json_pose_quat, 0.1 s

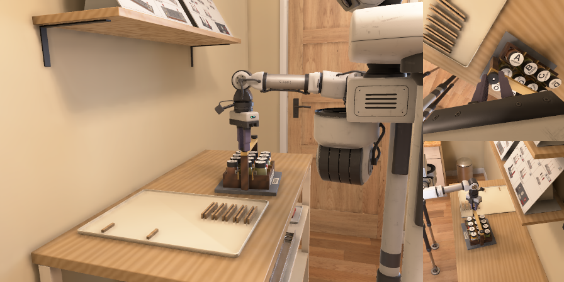R 558 -333 169, 0 0 -100, 74 -67 0, 23. Base. Camera 249 817 422, 34 -92 -19, -94 -34 -4
{"arm": {"position": [0.558, -0.333, 0.169], "rotation": [0.002, -0.914, -0.405, 0.000], "gripper": 0.023}, "base": [0.000, 0.000, 0.000]}

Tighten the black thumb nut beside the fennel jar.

{"arm": {"rotation": [0.002, -0.894, -0.448, 0.000], "gripper": 0.000}}
